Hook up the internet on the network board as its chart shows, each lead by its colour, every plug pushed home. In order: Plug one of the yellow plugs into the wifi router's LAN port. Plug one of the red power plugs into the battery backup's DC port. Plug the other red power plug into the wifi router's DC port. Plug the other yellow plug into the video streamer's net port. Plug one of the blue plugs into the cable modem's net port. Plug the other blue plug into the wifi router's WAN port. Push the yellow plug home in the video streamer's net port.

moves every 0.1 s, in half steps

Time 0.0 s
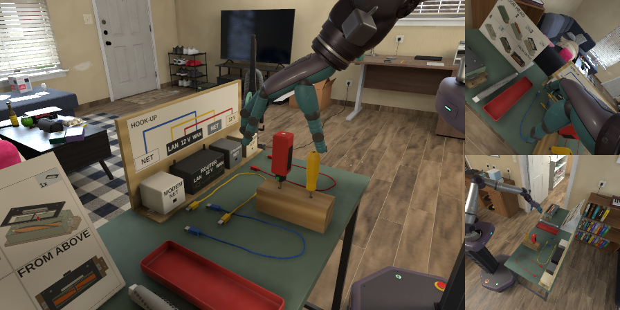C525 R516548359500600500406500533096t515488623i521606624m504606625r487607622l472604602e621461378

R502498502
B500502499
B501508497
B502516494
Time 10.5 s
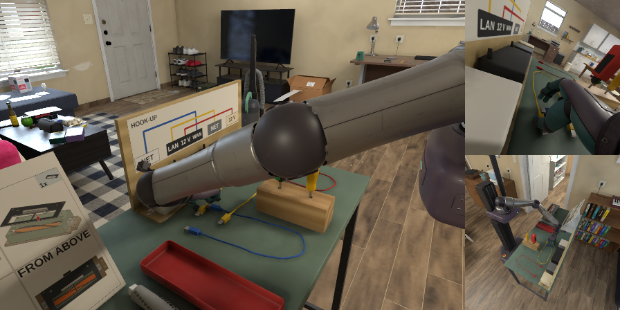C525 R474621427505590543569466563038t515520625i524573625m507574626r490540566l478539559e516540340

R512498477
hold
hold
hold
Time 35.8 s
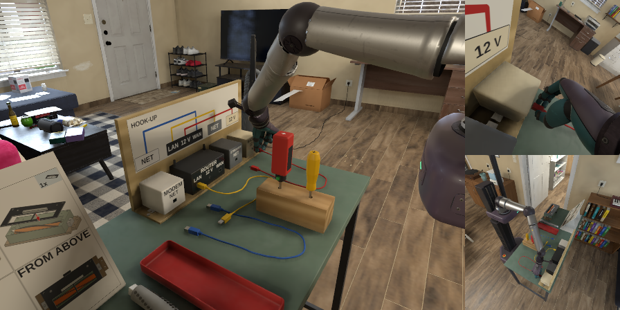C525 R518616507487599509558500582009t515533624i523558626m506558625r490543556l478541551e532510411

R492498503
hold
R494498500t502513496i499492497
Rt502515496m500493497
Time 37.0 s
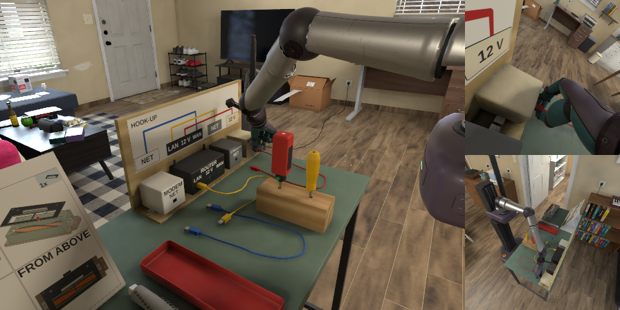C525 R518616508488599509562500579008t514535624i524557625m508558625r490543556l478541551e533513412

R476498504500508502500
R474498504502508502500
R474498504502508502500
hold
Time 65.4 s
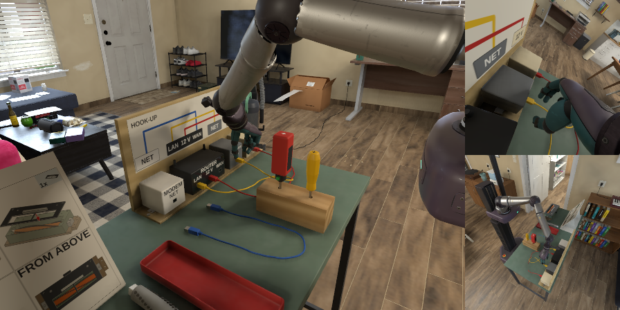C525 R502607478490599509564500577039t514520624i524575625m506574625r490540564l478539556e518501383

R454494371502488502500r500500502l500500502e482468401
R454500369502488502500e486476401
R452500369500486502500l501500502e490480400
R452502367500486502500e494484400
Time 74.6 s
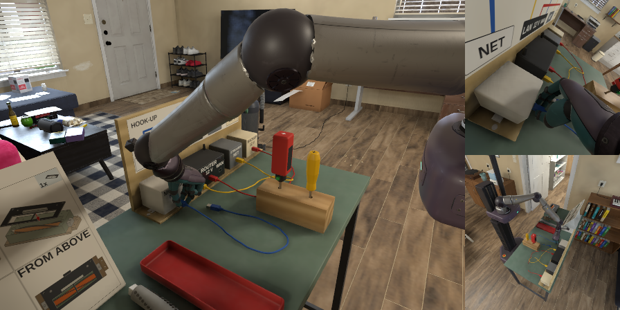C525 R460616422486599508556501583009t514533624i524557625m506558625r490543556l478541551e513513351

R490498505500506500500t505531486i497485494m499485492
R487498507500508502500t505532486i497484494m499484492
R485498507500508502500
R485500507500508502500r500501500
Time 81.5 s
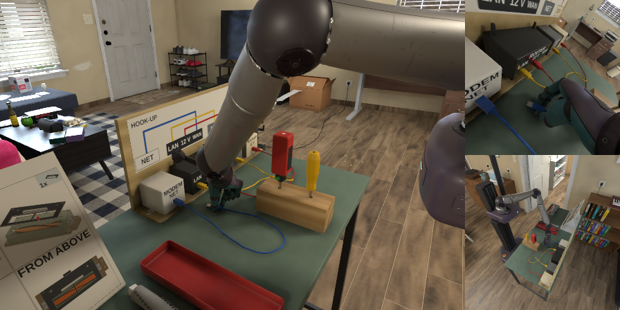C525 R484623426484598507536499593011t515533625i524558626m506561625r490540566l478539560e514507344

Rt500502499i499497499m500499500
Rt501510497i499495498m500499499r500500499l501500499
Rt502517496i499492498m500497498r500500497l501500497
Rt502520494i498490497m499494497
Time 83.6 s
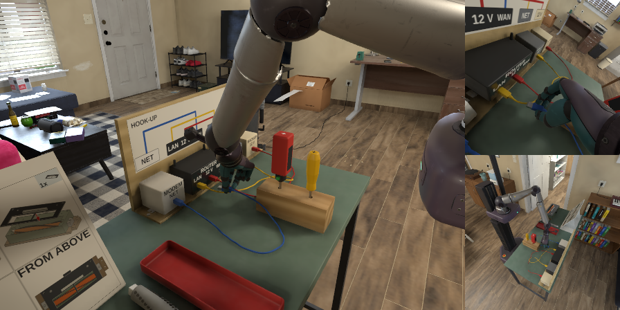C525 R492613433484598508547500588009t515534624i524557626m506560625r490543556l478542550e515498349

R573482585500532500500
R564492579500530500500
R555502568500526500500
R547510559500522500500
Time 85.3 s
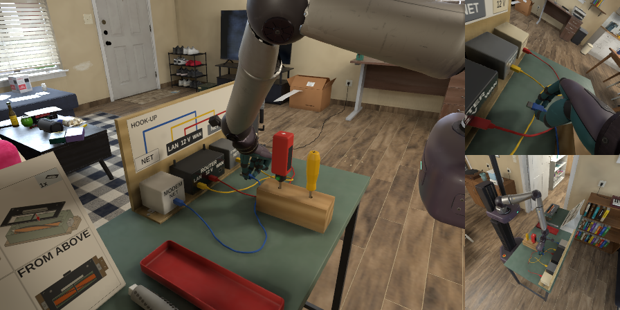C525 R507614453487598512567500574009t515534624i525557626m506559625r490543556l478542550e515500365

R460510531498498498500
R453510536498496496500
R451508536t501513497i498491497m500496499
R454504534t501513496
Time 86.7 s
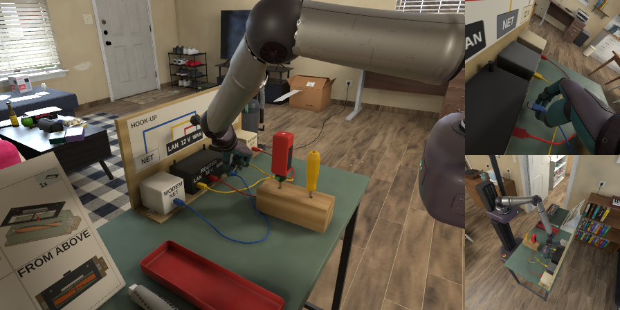C525 R494616462488599511566500575009t514534624i525557626m506560625r490543556l478542550e515508374

R493498509
R489498511
R489500509
R488500507
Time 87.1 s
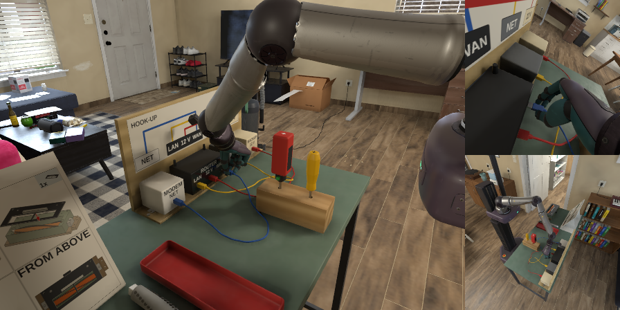C525 R492616464488599511566500575009t514534624i525557626m506560625r490543556l478542550e515509375

R490500507
R492498507
R494498504
Rt503512496
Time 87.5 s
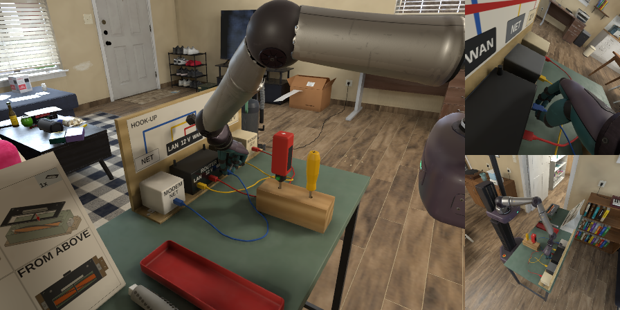C525 R491616464488599511566500575009t514534624i525557626m506560625r490543556l478542550e515510376

hold
R498498502t503513496
Rt503515495i497490496m499494497
Rt504517495i497489496m499493497
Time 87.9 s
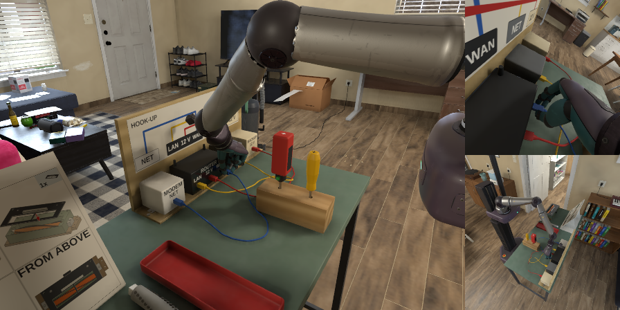C525 R490616465488599511566500575009t514534624i524557626m506560625r490543556l478542550e515510376

Rt504518494
hold
hold
R494498502t505526490i497485494m500489495r500500501l500500501
R490498503500502500500t506531486i496482492m500486493
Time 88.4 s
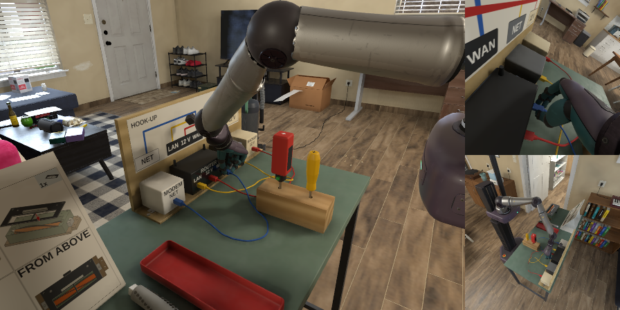C525 R490616465488599511566500575009t514534624i524557626m506559625r490543556l478542551e515510376

R486500505t506532485i496481491
R482500505500504500500r500500499
R481500508
R483500507500504502500
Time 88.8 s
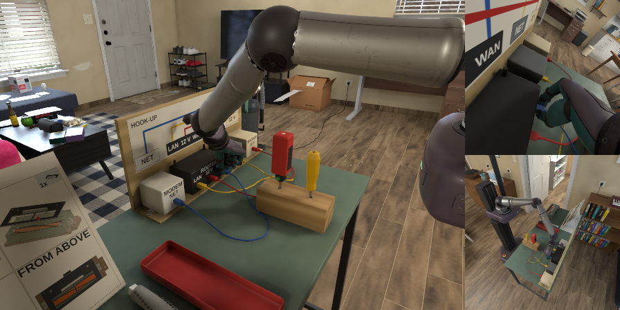C525 R488616465489599511568499574008t513535624i521557626m507559625r490543556l478542551e515512378

R479500508
R476500506502502502500
R476500506
R484500503
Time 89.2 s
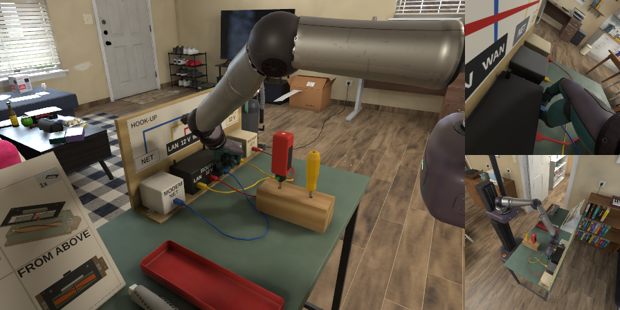C525 R487616466490599512569499572007t512536624i521558626m507560625r490543556l478542551e515514379

Rt510530487m498484493
hold
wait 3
R494500500t506516495i500489496m499491496
R504500498t500500499i500499500m500499500
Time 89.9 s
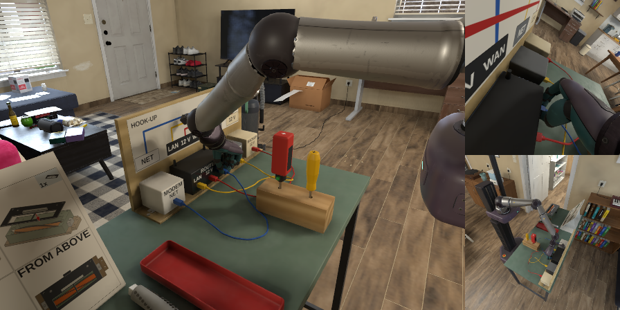C525 R487616466490599512569498572008t511536624i521558626m506560625r490543556l478542551e515514379

R508500497500490504500t500498500i500502500m500502500
R510500495500482504500t500496500i499504500m500504500
R512500495500474504500t502493500i500508499m500507499r500499502l500499501
R514498495500474502500t503493500i502508499m500507500r500497503l501497503
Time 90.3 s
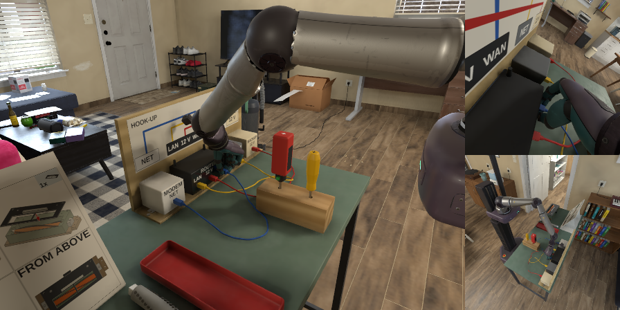C525 R487616466487599511563500578017t511531624i520562626m506564625r490543556l478542551e515511377

R512498497500480502500t503496500i503504499m500502500r500498506l500499503
Rr500499504l501499505
R504498500i501499500m500498500l501499504
Rr500500502l501499504
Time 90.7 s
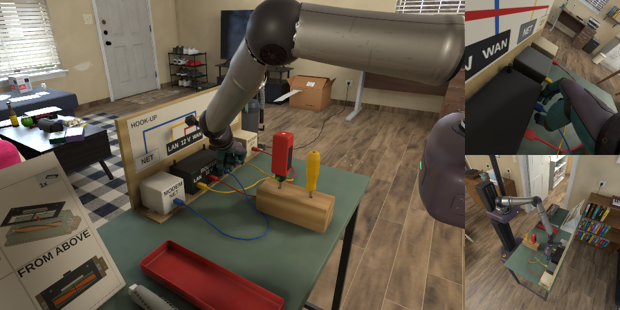C525 R489616465486598510556500583024t514527624i523567625m506567625r490540561l478540557e515509376

Rr500500502
Rr500500502l500500502
Rt501501500r500500502
Rr500500502
Rt501503500i500496500m500495500r500500502
hold
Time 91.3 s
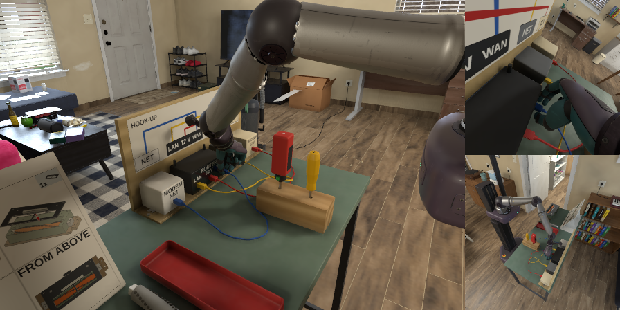C525 R489616465485598510556500583020t515529624i523564625m506564625r490540565l479539560e515509376

Rt500503501i500496500m500495500
Rt500503501i500496500m500495500
Rt500503500i500496500m500495500
Rt500505500i500496500m500495500
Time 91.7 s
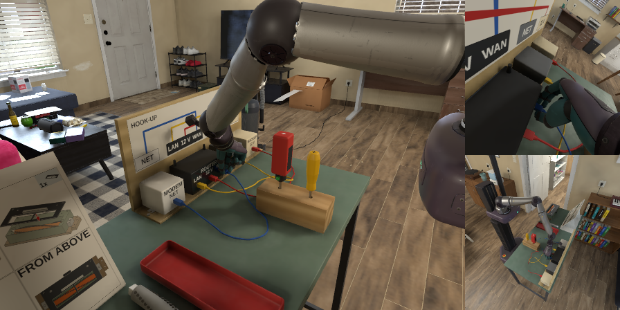C525 R489616465486598510556500583012t515532625i523560625m506559626r490540566l479539560e515509376

Rt500505500i500495500m500500499
Rt500504499i500499500m500498499
Rt501510496i499496498m499495497r500500498l500500498
Rt502516494i499493497m499491496r500500497l501500497
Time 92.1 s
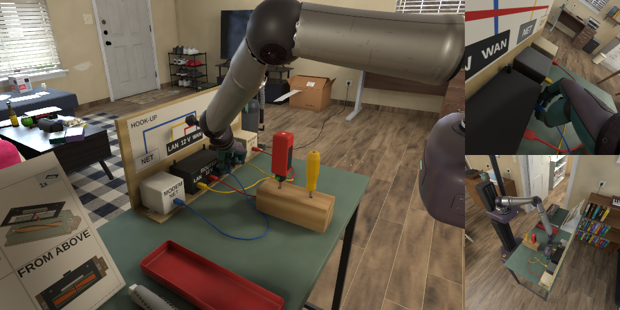C525 R489616465486598510556500583010t515534624i523559625m506558625r490540565l478539559e515509376

Rt502516494i499492497m499491496
Rm500491496r500500497l501501497
Rt501516495i498492497r500500497
Rl500500498
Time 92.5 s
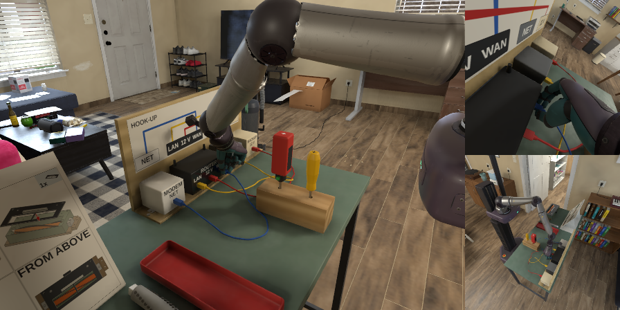C525 R489616465486598510556500583009t515534624i523559625m506558625r490540561l479540555e515509376

Rr500500497l500500498
hold
Rt502519493i499490497m499490496r500501497l500501498
R498498502500502500500t503529487i498486494m499485493l500501498
R494498502500506500500t503530487i498485494
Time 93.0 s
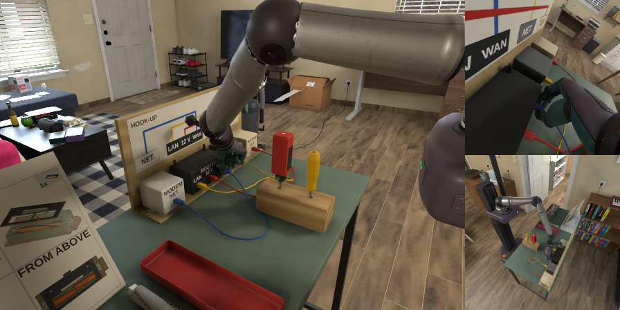C525 R489616465486598510556500583008t515535624i524558625m506558625r491541558l479541552e515509376

R492498503500508500500t503531486i497484493m499484492r499501499l500501499
R488498503500508500500t504531486i497485494l500501499
R484498503500508502500
R482498505500508502500r500501499
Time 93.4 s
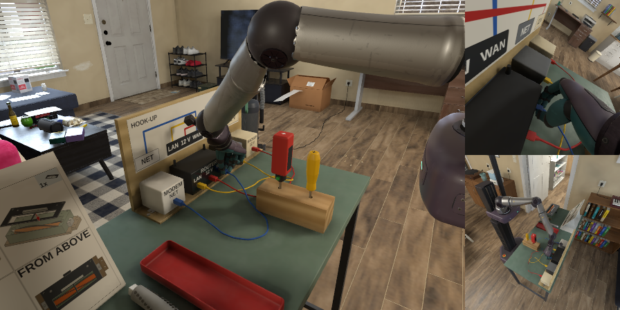C525 R488616466487599510560499580008t514535624i524557625m508558625r490542557l478542551e515511377

R480498506500508502500
R478498506500508502500
R478498504
hold
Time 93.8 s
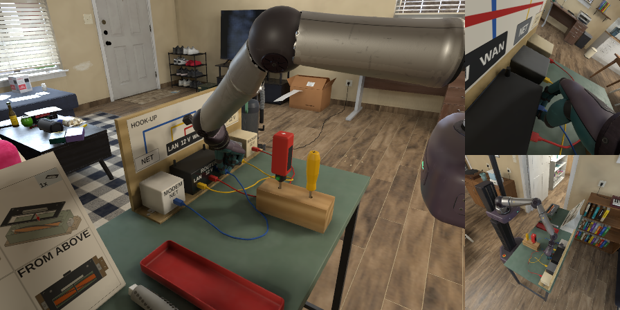C525 R488616466488599511565499576007t511535624i524557625m508558625r490542556l478542551e515512378

hold
hold
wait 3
R494498500t504516494i499493497m498491496
R504498498t501500500i500499500m500499500
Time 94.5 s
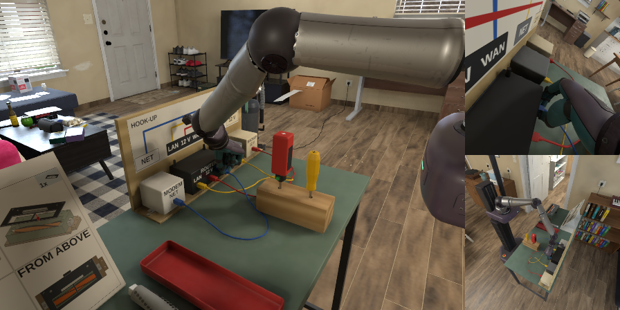C525 R488616466488599511565499576008t511535624i524557625m508559626r490542556l478542551e515513378

R506500496t500498500i500502500m500502500
R506496498t500496500i500504500m501503500
R504480498500498502500t501490500i500510500m500510499r500499502l500499501
R508460503500496502500t503490501i500512500m499511499r500497503l501497503
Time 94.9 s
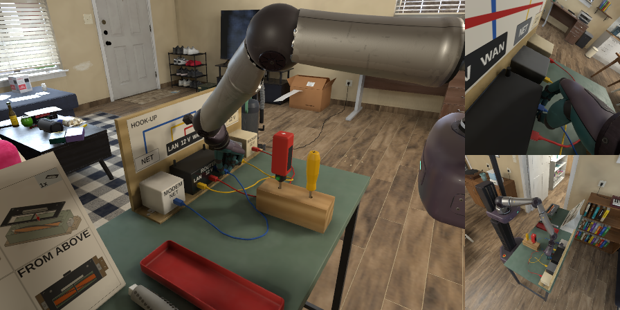C525 R488616466487599511564500577018t511531624i524563625m508564626r490542556l478542551e515511377

R522446522500494500500i500508500m499508499r500499506l500499504
R539446543500492500500t503497500i500502500m499502500r500499504l500499503
R555460562500490500500m499499500r500500503l500500502
R564480571500490500500r500500502l500500503
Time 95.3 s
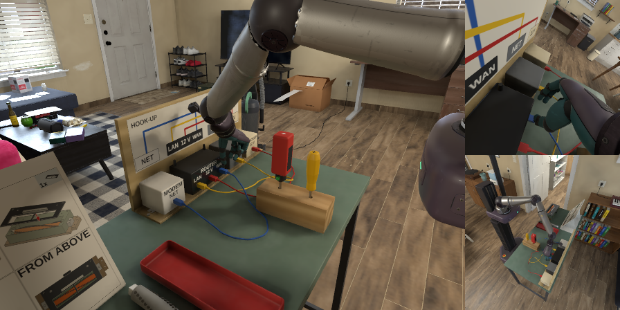C525 R492608471486598510561500579032t514524624i524570625m507571625r490540562l478540555e517503379

R564494569500490500500t501500500r500500502
R555500562m500499500r500500502l500500503
R544500549502494500500r500500502
R533502536r500500502l501500501
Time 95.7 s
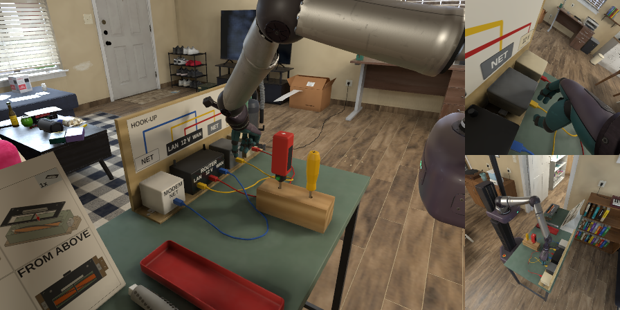C525 R501607481486599510557500582031t515524624i524570625m506570625r490540564l478540559e520502387

R520512523500496500500r500500502l501500501
R507524515
R497534510
R494538506
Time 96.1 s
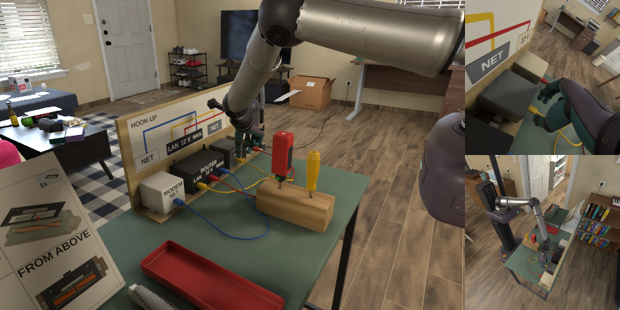C525 R503610485486599509556500583031t515524624i524570625m506570625r490540566l479540559e520504390

R496536504
R498530502e501528512
Re500518506
hold
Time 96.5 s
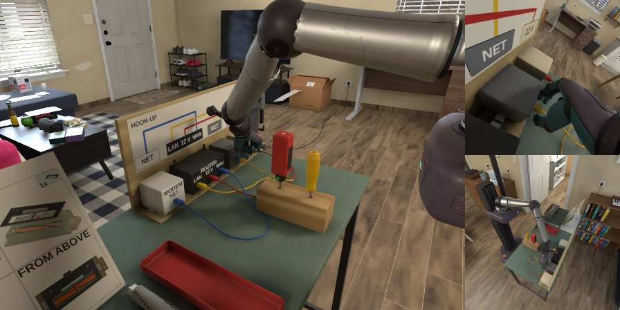C525 R502616485486599509556500583031t515524624i524570625m506570625r490540566l479540560e520509391

R502502500
hold
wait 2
Rt500504500i500495500m500495500
hold
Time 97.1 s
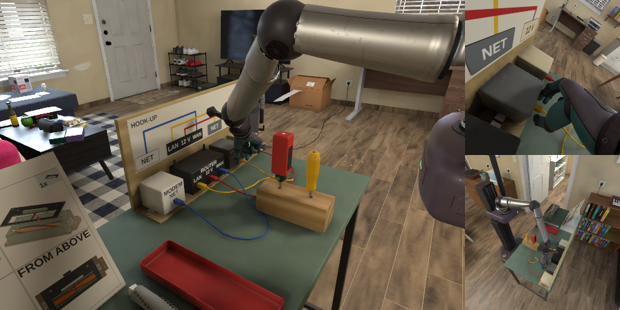C525 R502616485486599510556500583029t515524624i524569625m506569625r490540566l479540560e520509391

Rt500504500i500495500m500495500
Rt500503500i500495500m500495500
Rt500503500i500495500m500495500
Rt500503500i500495500m500495500
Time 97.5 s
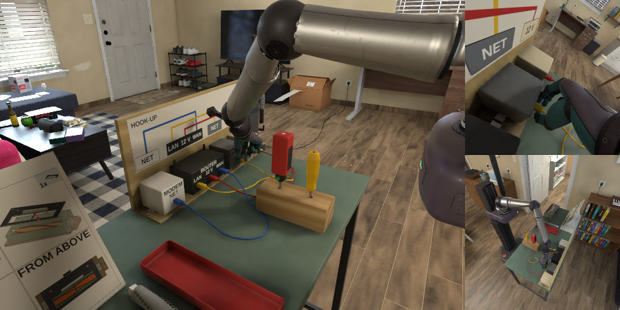C525 R502616485486599510556500583018t515529624i524562625m506562625r490540566l479540560e520509391

Rt500504500i500495500m500495500
Ri500495500m500495500
Rt500504500i500494500m500495500
Rt500503499i499498499m500499499
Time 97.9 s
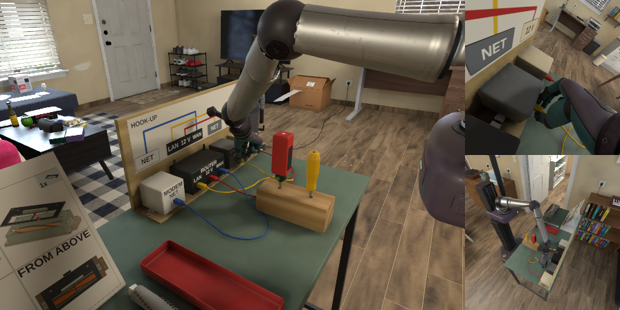C525 R502616485486599510556500583011t515531624i525557626m506557626r490540566l479540560e520509391

Rt501510497i498496498m500497498r500501498l500500498
Rt501516494i498493496m499494496r500500497
Rt501516495i498492497m499493497r500500497l501500497
Rt501516495i499491497m499492496r500500497
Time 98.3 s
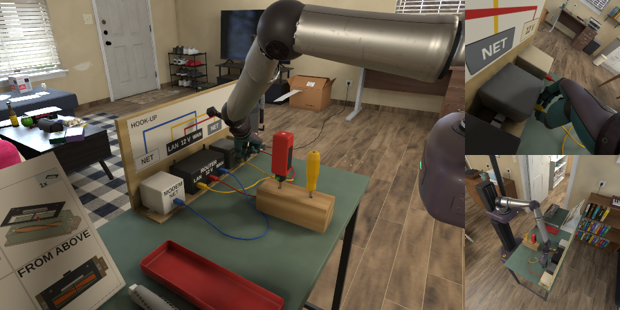C525 R502616485486599509556500583009t515533624i524558625m506557625r490540564l479540557e520509391

Rr500500497l501501498
Rr500500497l500500498
Ri498491497r500500497l500500498
hold
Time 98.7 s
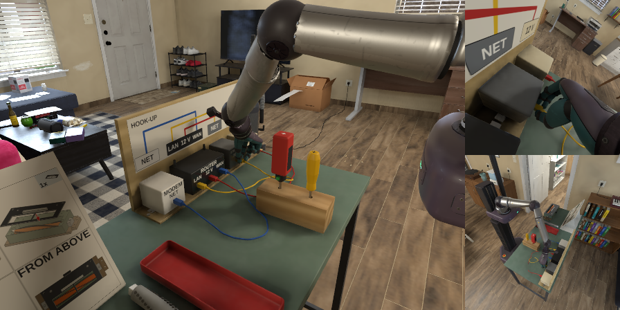C525 R502616485486599510556500583009t515533624i524557626m506557625r490540560l479540554e520509391

Rm500492497r500501497l500501498
hold
hold
Rr499501498l500501498
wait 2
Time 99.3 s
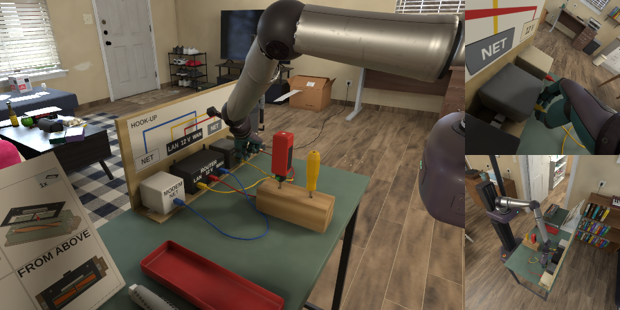C525 R502616485486599510556500583009t515533624i524557626m506557625r490542556l478542551e520509391

R498498500500504500500t502524491i497487495m499488494r500502500
R494498500500506500500t503529487i496484493m499486492
R490498501500508502500t503530487i496483493m499485492r500501500
R488498501500508502500t504530487
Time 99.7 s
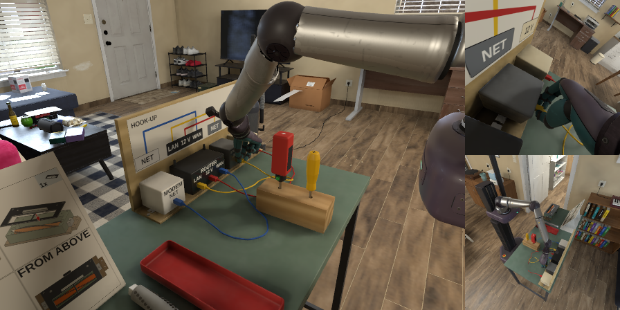C525 R502616485486599510559500581007t514534624i522557625m504556625r490543556l478542551e520510391

R486500503500508502500
R484500503500508502500
R482500503500508502500
R480500504500508502500
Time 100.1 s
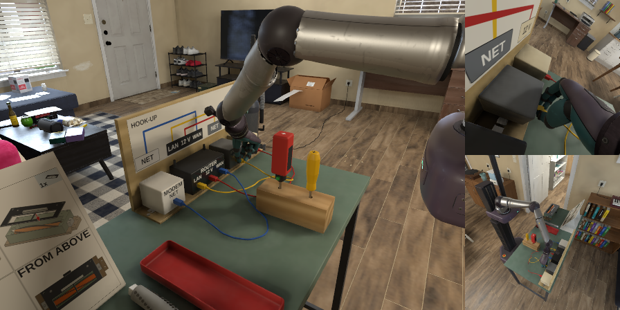C525 R501616486487599510563500578007t512535623i521557625m503557625r490543556l478542551e520512392

R480500504502506502500
hold
hold
hold
hold
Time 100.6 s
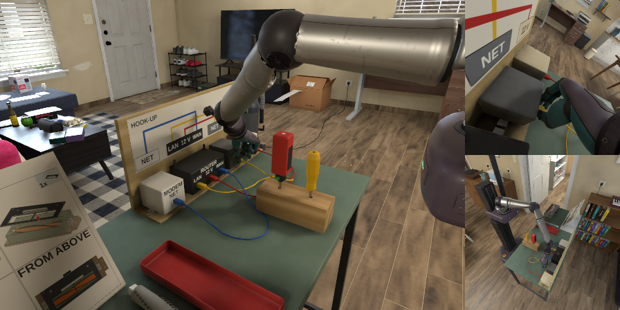C525 R501616486488599511565499576007t511535623i521557626m502558625r490543556l478542551e520514392

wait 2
R494500500t504515495i500491497m502491496
R502498498t500499500i500499500m500499500
R504500498t500498500i500502500m499502500
R504498498t500496500i499504500m499504500
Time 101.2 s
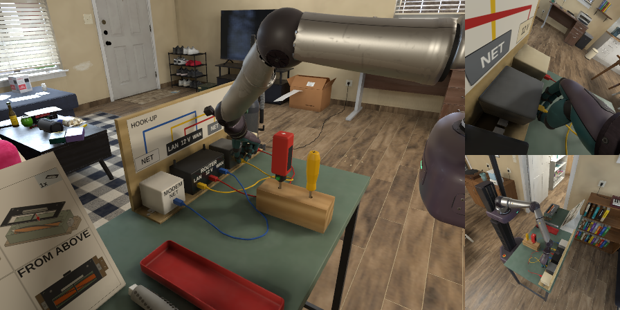C525 R501616486487599512564499576011t510533623i521559626m502559626r490543556l478542551e520513391

R506486496t501490500i500511499m500510499r500499502l500499501
R512470493t503482501i500521499m502520499r500498504l501497503
R521450488t503486501i502517500m503516500r500499503l500498505
R529434482i502509500m503509500r500499506l500499503
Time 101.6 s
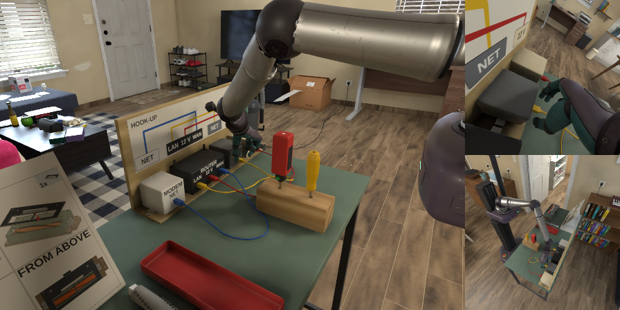C525 R503611484487598512564500577046t513517624i522578625m504578625r490541560l478539555e520509390

R546422470t502498500i502501500m503501500l500500502
R561416459i501499500r500499505l501500502
R574416450r500500502e515396459
R580420448r500500502
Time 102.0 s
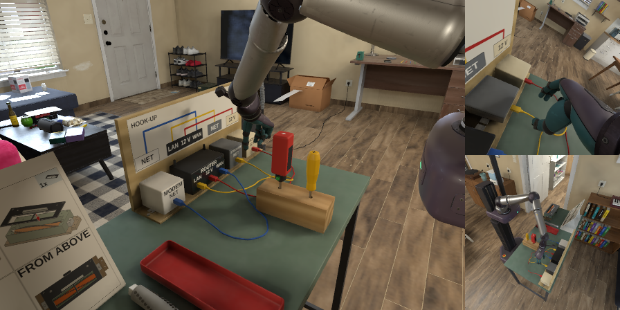C525 R512598478486598512564500577047t515516624i524578625m506578625r490540565l479539557e521494384

R578428448l500500502
R572436450
R563446457l500500502
R554454466
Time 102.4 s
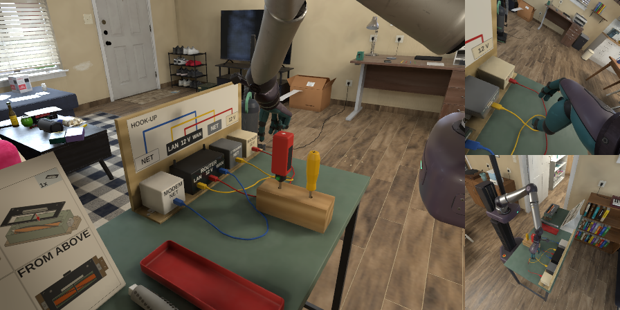C525 R523588470486598512564500577047t515516624i524578625m506578625r490540566l479539559e524480377

R542464473
R533474479
R521484486
hold
